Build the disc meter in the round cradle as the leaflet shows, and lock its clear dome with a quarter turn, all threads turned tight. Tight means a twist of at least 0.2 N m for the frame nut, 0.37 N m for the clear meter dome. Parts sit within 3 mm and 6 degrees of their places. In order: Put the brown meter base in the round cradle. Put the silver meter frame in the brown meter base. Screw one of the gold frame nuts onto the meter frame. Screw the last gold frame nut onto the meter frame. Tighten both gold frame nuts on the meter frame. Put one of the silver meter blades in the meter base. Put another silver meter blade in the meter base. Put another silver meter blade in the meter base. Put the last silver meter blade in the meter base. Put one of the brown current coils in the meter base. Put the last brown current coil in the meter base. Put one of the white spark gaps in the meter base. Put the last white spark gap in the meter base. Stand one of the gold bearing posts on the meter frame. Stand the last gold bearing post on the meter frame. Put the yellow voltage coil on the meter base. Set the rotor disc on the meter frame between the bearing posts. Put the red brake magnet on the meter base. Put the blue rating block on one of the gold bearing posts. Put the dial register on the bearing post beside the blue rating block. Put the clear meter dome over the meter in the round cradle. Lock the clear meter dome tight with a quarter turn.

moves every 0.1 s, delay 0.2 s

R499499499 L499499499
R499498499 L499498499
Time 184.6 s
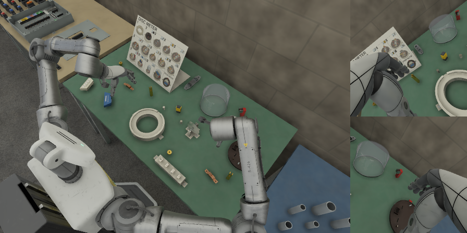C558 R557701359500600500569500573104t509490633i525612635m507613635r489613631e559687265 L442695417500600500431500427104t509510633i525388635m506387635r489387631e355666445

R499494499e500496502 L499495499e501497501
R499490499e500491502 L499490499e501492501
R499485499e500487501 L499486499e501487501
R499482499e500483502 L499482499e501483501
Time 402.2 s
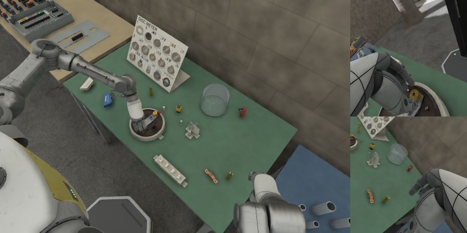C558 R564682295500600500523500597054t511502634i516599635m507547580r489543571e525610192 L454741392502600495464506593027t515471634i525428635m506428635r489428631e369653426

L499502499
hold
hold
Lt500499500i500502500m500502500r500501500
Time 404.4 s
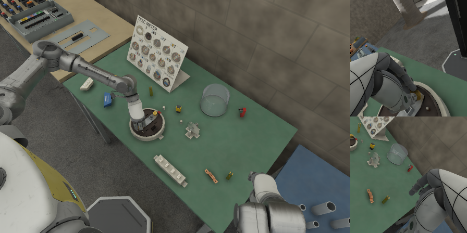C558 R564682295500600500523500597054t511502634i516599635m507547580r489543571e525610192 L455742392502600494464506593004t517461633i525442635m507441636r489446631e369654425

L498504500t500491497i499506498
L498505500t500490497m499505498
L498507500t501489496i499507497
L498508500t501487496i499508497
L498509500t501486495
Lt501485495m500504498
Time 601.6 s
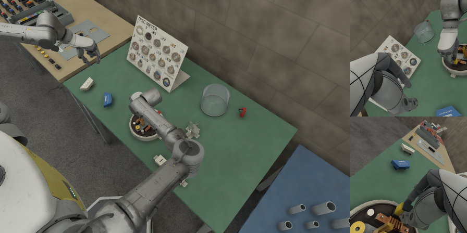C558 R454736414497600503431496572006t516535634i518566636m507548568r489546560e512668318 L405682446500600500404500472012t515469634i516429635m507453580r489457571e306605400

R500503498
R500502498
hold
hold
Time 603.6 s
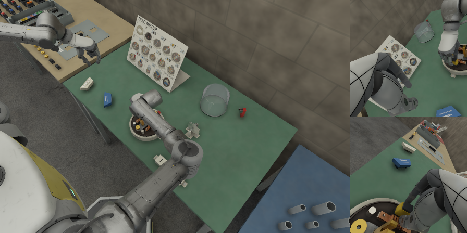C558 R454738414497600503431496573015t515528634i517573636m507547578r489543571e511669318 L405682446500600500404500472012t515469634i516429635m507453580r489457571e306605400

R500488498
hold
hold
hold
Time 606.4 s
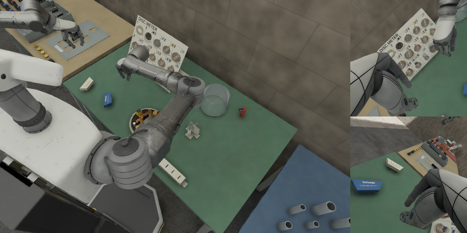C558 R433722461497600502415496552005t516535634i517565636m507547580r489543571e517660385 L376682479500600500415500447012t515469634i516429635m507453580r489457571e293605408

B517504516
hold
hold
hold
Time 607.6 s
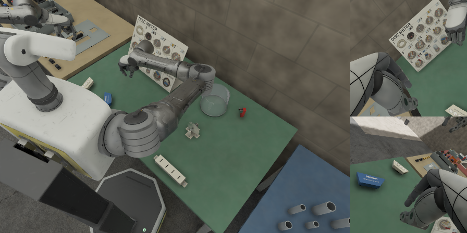C558 R439722462495600502405495532005t516535634i517565636m507547580r489543571e531660396 L367682488500600500420500441012t515469634i516429635m507453580r489457571e289605411

R543501466499482501500e527492477
R544501466499482501500
R544500465499483501500
R544499464498483501500
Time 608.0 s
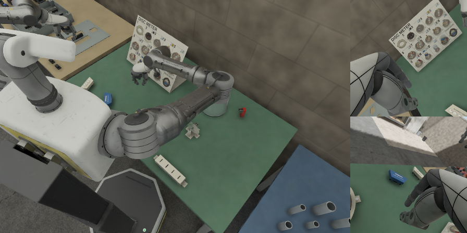C558 R458723447493600502400493507005t516535634i517565636m507547580r489543571e545657385 L366682488500600500420500441012t515469634i516429635m507453580r489457571e289605411

R543500464498483501500
R543500465499482501500e517494477
R543501466499482501500e516491478
R544500466498483500500e514493479
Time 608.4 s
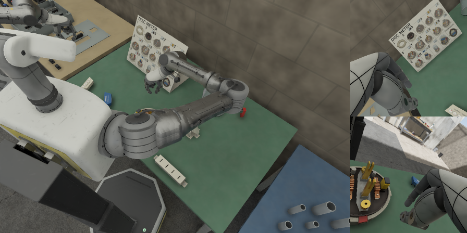C558 R476723432491600500402491483005t516535634i517565636m507547580r489543571e556656372 L366682488500600500420500441012t515469634i516429635m507453580r489457571e289605411

R544500465498483500500e513494478
R543500465498482501500e512493478
R543501465498482501500e510494480
R543502465498483500500e509494481
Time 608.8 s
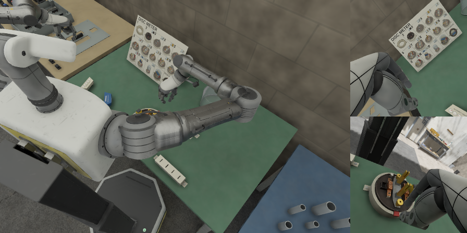C558 R495723418491600497409490459005t516535634i517565636m507547580r489543571e563652361 L366682488500600500420500441012t515469634i516429635m507453580r489457571e289605411

R542504467499483500500e508494482
R540505469499484500500e507494483
R534507472499488500500e505497486
R528509477499492500500
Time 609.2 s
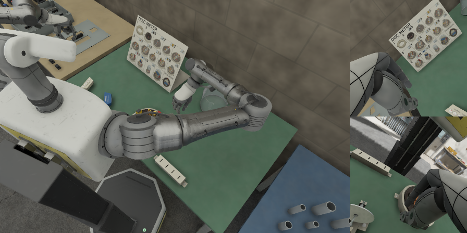C558 R513724404491599494423489437005t516535634i517565636m507547580r489543571e568649351 L366682488500600500420500441012t515469634i516429635m507453580r489457571e289605411

R519511484
R511511490499498499500
R505507495
hold
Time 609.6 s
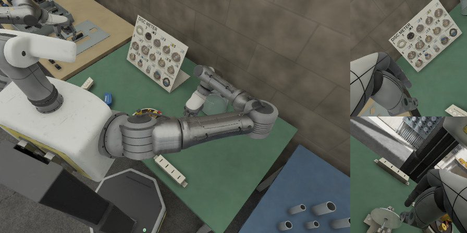C558 R525728394491599492431488428005t516535634i517565636m507547580r489543571e570648344 L366682487500600500420500441012t515469634i516429635m507453580r489457571e289605411

hold
hold
hold
hold
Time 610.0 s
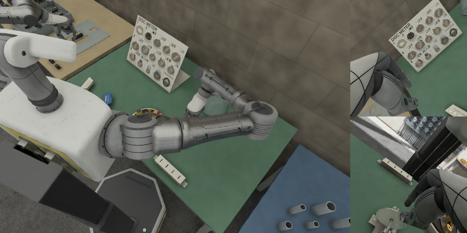C558 R526730393492599491432488428005t516535634i517565636m507547580r489543571e570649344 L366682488500600500420500441012t515469634i516429635m507453580r489457571e289605411

hold
R499500499
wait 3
R502504499
R504509498
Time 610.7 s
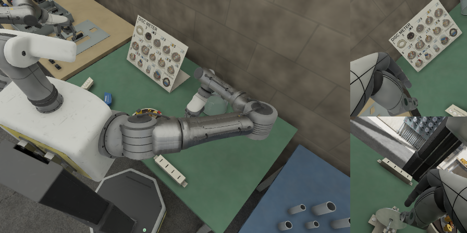C558 R526730393492599491432488428005t516535634i517565636m507547580r489543571e570649344 L366682488500600500420500441012t515469634i516429635m507453580r489457571e289605411

R503512498
R501512498
R500510498
R500508499t500503500i500497500
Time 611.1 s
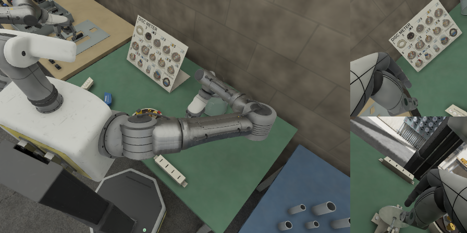C558 R527734393492599491432488428005t516535634i517565636m507547580r489543571e569651344 L366682488500600500420500441012t515469634i516429635m507453580r489457571e289605411

R500505499t501506500i500494500
Ri501494500
R500500499t501505500i501493500
R500500499t501505500i501494500
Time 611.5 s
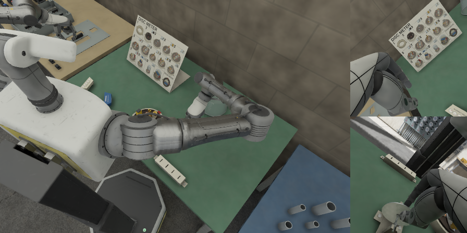C558 R527738393492599491432488428001t516538635i517563636m507547580r489543571e569654345 L366682488500600500420500441012t515469634i516429635m507453580r489457571e289605411

R500501499t501505500
Rt500502499i500495498
Rt500507497i501492497m500500498r500500498
R501499498t501511495i502489495m500500496r500500497
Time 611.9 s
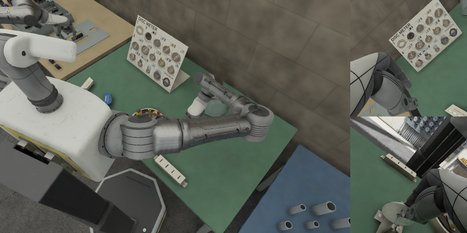C558 R527738393492599491432488428000t517543635i518557636m507547580r489543571e569654345 L366682488500600500420500441012t515469634i516429635m507453580r489457571e289605411

R501495498t502514495i502491497r500500497
R500492499t501513495i501493497m500500497r500500497
R500489499t501513496m500500497r500500497
R500489499t502513496m500500497r500500497
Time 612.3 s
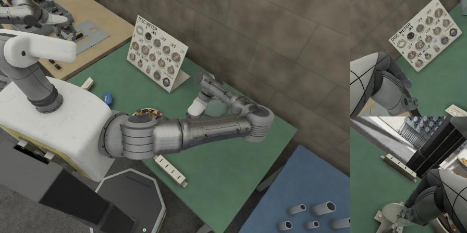C558 R527737393492599491432488428000t517541635i518553635m507547576r489544569e569653344 L366682488500600500420500441012t515469634i516429635m507453580r489457571e289605411

R500493499
R500497499t502513495m500500497r500501497
hold
Rt502513495m500500497r500501497
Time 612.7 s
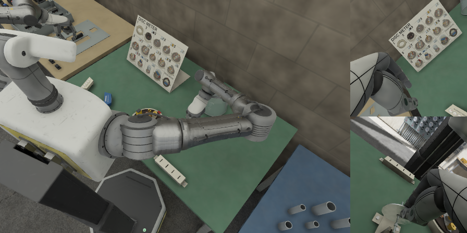C558 R527734393492599491432488428000t517541635i518553635m507547573r489544565e569651344 L366682488500600500420500441012t515469634i516429635m507453580r489457571e289605411

R499498499
R497491499t502513496i501494498m500501498r500501498
R494483499e501490503
R489478500501501500500
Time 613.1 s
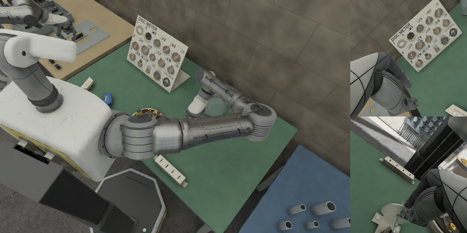C558 R527733393492599491432488428000t517541634i518553635m507547570r489545562e569651344 L367682488500600500420500441012t515469634i516429635m507453580r489457571e289605411

R483477502t502514496m500501499r499501499
R475477503
R469478504500501501500
R463478506501502501500
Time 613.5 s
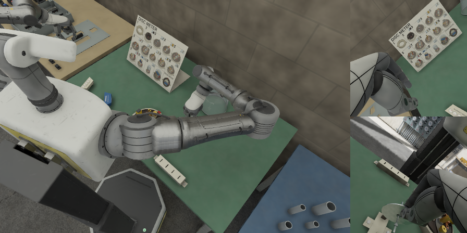C558 R522725394492599492431489428000t517541634i518554635m507548569r489546560e570647344 L366682488500600500420500441012t515469634i516429635m507453580r489457571e289605411

R457478506e495496519
R453479506501501500500e492497525
R451481506501502500500e490500527
R453483507e489501528
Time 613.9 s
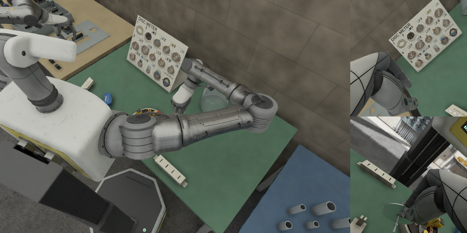C558 R507716397492599493430489429000t517542635i518554635m507549568r488546560e569645350 L367682488500600500420500441012t515469634i516429635m507453580r489457571e289605411

R456486506501501501500
R461491505501501501500
R465494505501502501500
R469498504
